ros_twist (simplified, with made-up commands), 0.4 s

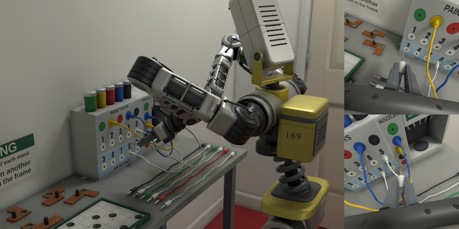R 438 -71 194, 80 -17 -58, -25 -97 -7, 13. L 447 143 176, 79 20 -58, 24 -97 0, 12. Base. Camera -439 1338 756, 51 -80 -31, -84 -54 0

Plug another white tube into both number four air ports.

right_twist: {linear: {x: 0.191, y: 0.069, z: -0.025}, angular: {x: 0.02, y: -0.02, z: 0.52}}
right_gripper: {position: 0.000}
left_twist: {linear: {x: 0.160, y: -0.011, z: -0.071}, angular: {x: -0.01, y: 0.00, z: -0.49}}
left_gripper: {position: 0.000}
cmd_vel: {linear: {x: 0.000, y: 0.000}, angular: {z: 0.000}}
